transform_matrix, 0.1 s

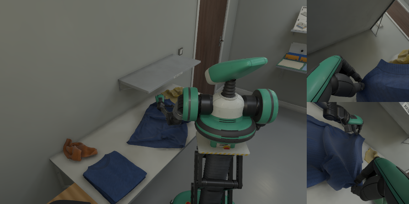R 496 106 108, 18 17 -97, 69 69 25, 0, tips 15 36 125, 17 51 126, 6 45 63, -10 43 56, -22 42 51. L 695 401 110, 75 11 -65, -64 -9 -76, 0, tips 15 -38 126, 17 -51 126, 6 -45 63, -10 -43 56, -22 -41 51. Base. Camera -1039 305 1170, 84 8 -53, 8 -100 -2
right matrix: -0.706 0.686 0.177 0.496 0.708 0.685 0.170 0.106 -0.005 0.245 -0.969 0.108; gripper: 0.000; thumb: 0.015 0.036 0.125; index: 0.017 0.051 0.126; middle: 0.006 0.045 0.063; ring: -0.010 0.043 0.056; little: -0.022 0.042 0.051
left matrix: 0.144 -0.642 0.753 0.695 -0.990 -0.092 0.111 0.401 -0.002 -0.761 -0.649 0.110; gripper: 0.000; thumb: 0.015 -0.038 0.126; index: 0.017 -0.051 0.126; middle: 0.006 -0.045 0.063; ring: -0.010 -0.043 0.056; little: -0.022 -0.041 0.051
base: 0.000 0.000 0.000

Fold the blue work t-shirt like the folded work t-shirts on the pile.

right matrix: -0.718 0.686 0.114 0.488 0.696 0.709 0.113 0.077 -0.004 0.161 -0.987 0.080; thumb: 0.018 0.062 0.115; index: 0.021 0.027 0.114; little: -0.021 0.042 0.051
left matrix: 0.101 -0.691 0.716 0.687 -0.995 -0.069 0.073 0.372 -0.001 -0.720 -0.694 0.081; thumb: 0.017 -0.065 0.115; index: 0.021 -0.028 0.115; ring: -0.010 -0.044 0.055; little: -0.021 -0.041 0.051
